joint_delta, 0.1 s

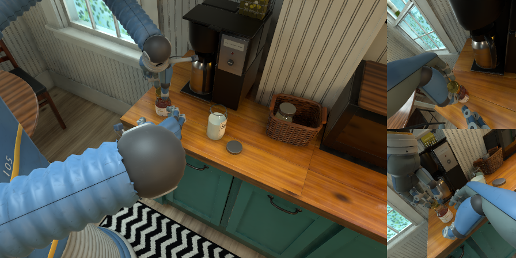R joints 101 -5 36 107 156 -56 -143, 537 282 1003, -5 90 -44, 100 8 5, 90, tips 27 17 198, 42 133 200, 11 133 199, -19 64 107. L joints 114 39 54 111 85 99 -24, 584 383 1058, 1 0 -100, 0 -100 0, 52, tips 26 -35 198, 42 -113 199, 11 -113 199, -18 -68 94. Torso joints 383. Camera 449 -438 1768, 21 62 -76, 96 -29 3

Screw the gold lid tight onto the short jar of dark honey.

R486496510385436635562501t500500500i500500500m501500500r500500500 L500500500500501501499485t501496499i500501500m499502499r500500500
